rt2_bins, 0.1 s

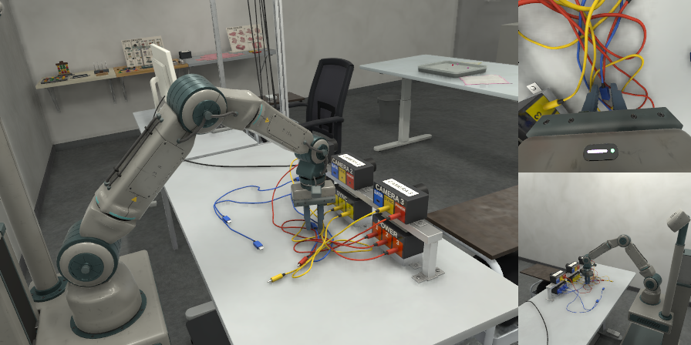R 612 53 23, 0 0 -100, -95 30 0, 22. Base. Camera 167 -804 609, 30 87 -40, 93 -37 -9

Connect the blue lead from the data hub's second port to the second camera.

0 128 128 128 128 128 128 203 128 128 128
